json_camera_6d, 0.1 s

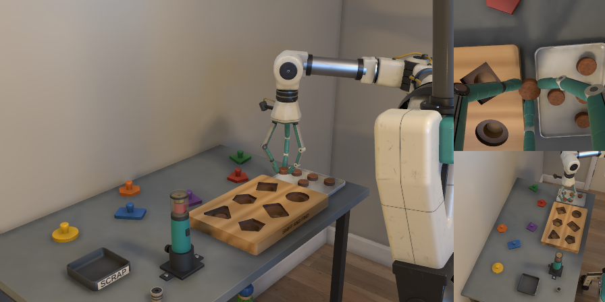R 163 50 1487, 0 93 36, 96 -10 27, 25, tips 0 -18 199, 16 10 199, -17 10 199. Base. Camera 1425, 0 -93 -36
{"arm": {"position": [0.163, 0.050, 1.487], "rotation": [-0.289, -0.345, 0.893, 0.957, -0.102, 0.271], "gripper": 0.025, "thumb": [0.000, -0.018, 0.199], "index": [0.016, 0.010, 0.199], "middle": [-0.017, 0.010, 0.199]}, "base": [0.000, 0.000, 0.000]}

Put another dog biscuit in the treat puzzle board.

{"arm": {"position": [0.139, 0.068, 1.429], "rotation": [-0.323, -0.340, 0.883, 0.946, -0.114, 0.302], "gripper": 0.010, "thumb": [0.000, -0.011, 0.197], "index": [0.007, 0.003, 0.196], "middle": [-0.008, 0.005, 0.196]}, "base": [0.000, 0.000, 0.000]}
